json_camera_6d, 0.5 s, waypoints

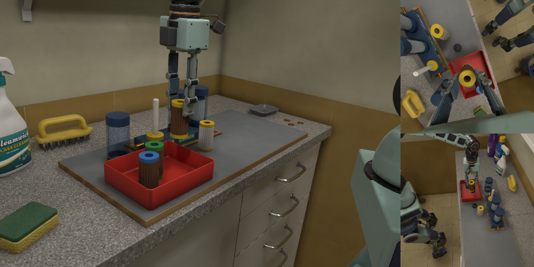R -44 -68 734, -6 93 36, 67 31 -68, 41. Base. Camera 1268, 7 -93 -36
{"arm": {"position": [-0.044, -0.068, 0.734], "rotation": [0.744, -0.198, 0.638, 0.665, 0.312, -0.678], "gripper": 0.041}, "base": [0.000, 0.000, 0.000]}

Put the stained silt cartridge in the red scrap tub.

{"arm": {"position": [-0.035, -0.026, 0.725], "rotation": [0.755, -0.194, 0.627, 0.653, 0.312, -0.690], "gripper": 0.035}, "base": [0.000, 0.000, 0.000]}
